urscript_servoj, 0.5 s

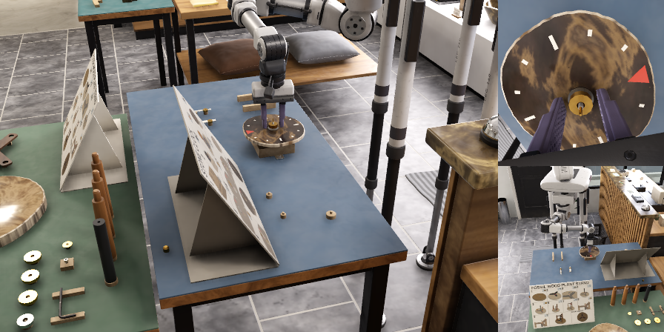R joints 16 99 -91 126 -83 84 13, 502 284 80, 0 -1 -100, 99 12 0, 37. Torso joints 640. Base. Camera 501 1720 834, 4 -85 -53, -100 -3 -3
servoj([0.2757, 1.7341, -1.5869, 2.2032, -1.4426, 1.4712, 0.2239])
rq_move(170)
set_torso([0.640])
set_base([0.000, 0.000, 0.0000])

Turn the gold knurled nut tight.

servoj([0.2805, 1.6854, -1.5611, 2.2074, -1.4708, 1.5148, -0.9914])
set_base([0.000, 0.000, -0.0001])
